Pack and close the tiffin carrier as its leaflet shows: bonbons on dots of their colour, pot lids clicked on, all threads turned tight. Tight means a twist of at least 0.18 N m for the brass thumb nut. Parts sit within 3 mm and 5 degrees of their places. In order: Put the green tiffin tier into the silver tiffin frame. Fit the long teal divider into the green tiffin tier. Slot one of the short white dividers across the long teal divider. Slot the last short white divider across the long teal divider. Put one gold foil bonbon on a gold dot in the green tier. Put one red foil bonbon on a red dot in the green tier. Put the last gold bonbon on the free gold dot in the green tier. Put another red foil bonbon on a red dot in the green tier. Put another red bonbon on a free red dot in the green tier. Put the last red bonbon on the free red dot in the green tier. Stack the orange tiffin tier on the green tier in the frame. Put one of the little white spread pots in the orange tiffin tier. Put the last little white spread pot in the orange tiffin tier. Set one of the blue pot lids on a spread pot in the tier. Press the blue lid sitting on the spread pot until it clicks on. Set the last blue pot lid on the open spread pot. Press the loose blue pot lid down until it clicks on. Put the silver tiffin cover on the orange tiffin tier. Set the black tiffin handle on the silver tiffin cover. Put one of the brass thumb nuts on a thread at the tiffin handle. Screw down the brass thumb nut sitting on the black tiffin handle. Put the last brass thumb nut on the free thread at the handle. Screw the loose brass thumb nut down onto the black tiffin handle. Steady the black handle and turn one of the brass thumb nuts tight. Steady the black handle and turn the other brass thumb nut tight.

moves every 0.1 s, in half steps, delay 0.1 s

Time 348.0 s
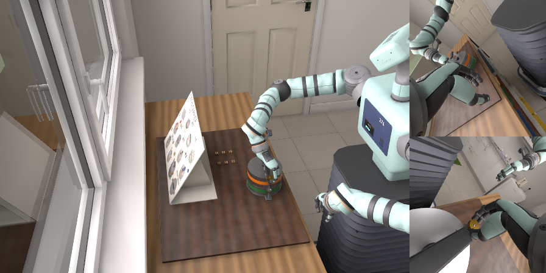C538 R547758515499600501542501409019t513524604i520555605m505556605e568711597 L583749459500600500521500402030t513482605i520440605m505439605e639685390

R502498502498608500500
R502498502500608500500
R502498502500608500500
R502498502498608500500
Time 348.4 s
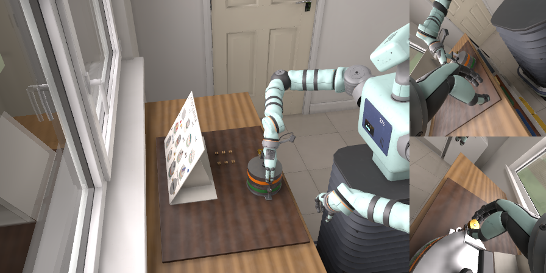C538 R547758515500600501463501407019t513524604i520555605m505556605e570706608 L583749459500600500521500402030t513482605i520440605m505439605e639685390

R502498502498608502500
R500496502500608502500
R500496502502610502500
R500496502502606502500
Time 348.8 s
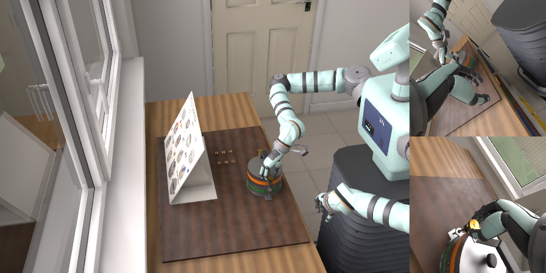C538 R547758515501600499404501474019t513524604i520555605m505556605e567706597 L583749459500600500521500402030t513482605i520440605m505439605e638685390

R500496502502588502500
R500496502502566502500t501506499i499497500m500497499
R500498502504536502500t500502500i500499500m500499500
R502498502502504500500t501500500i500501500m500501500
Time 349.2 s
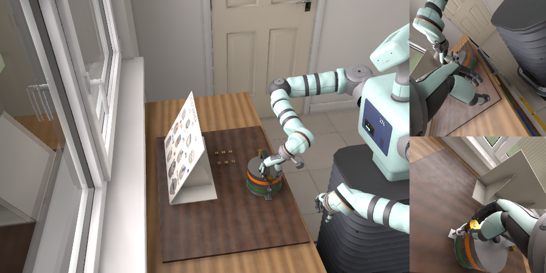C538 R547758515500600500403500523020t512523604i520555605m505556605e564702584 L583749459500600500521500402030t513482605i520440605m505439605e638685390

R502500504500456498500t500499500i500502500m500502500e505518538
R502500504500414500500t501498500i500503500m500502500
R502498504500394500500t500498500i500503500m500503500
R502496504500390500500t500498500
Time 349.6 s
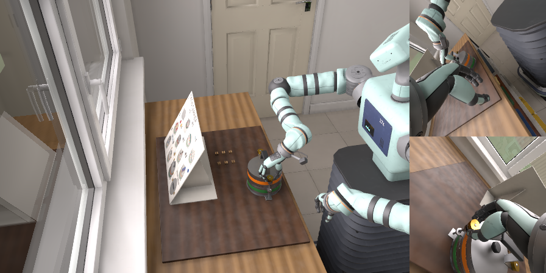C538 R548758515501600500402501481023t513521605i520557605m505558605e566706592 L583749459500600500521500402030t513482605i520440605m505439605e638685390

R502496502500388502500t500498500
R502498502498388500500
R500498502498388498500i500501500
R498496502498390500500t500499500
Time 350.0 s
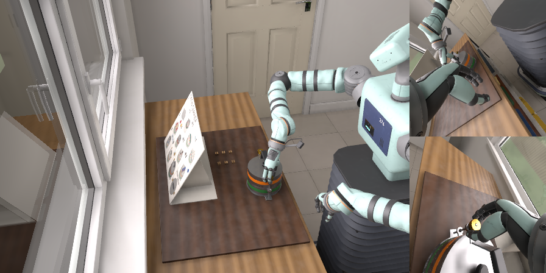C538 R548759516501600502449502414027t513520604i520559605m505560605e570707607 L583749459500600500521500402030t513482605i520440605m505439605e639685390

R498494500498390500500
R500494500498390498500
R502496500498390498500
R502498500498390500500t500503500i500497500m500497500
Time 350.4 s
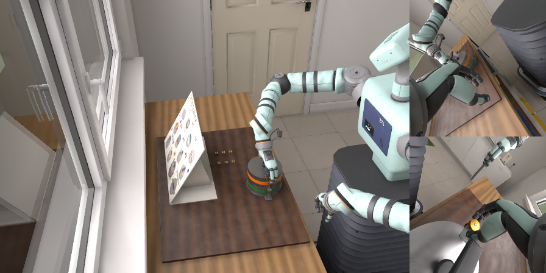C538 R547758516500600501538501408028t513519604i520560605m505560605e568709601 L583749459500600500521500402030t513482605i520440605m505439605e639685390

R502496500498390500500t500505500i500495500m500495500
R502496500500402500500t500505500m500495500
R504496500500460500500t500501500i499500500m500499500
R504496502502526500500t500505498i499499499m500499499
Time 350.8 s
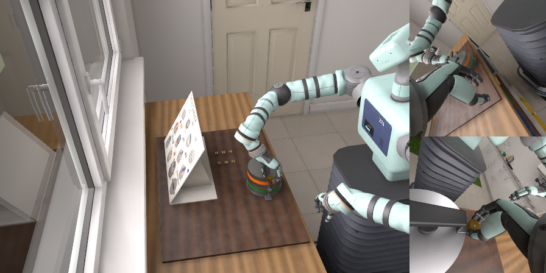C538 R547758515500600499585499447021t513522605i520556605m505555605e566709587 L583749459500600500521500402030t513482605i520440605m505439605e639685390

R502498506502574502500t500508498i499498499m500499499
R502498506502598502500t501509498i500497499m500498499
R504496504500608500500m500498499
R504498502498610500500t503508498i500496499m500497499
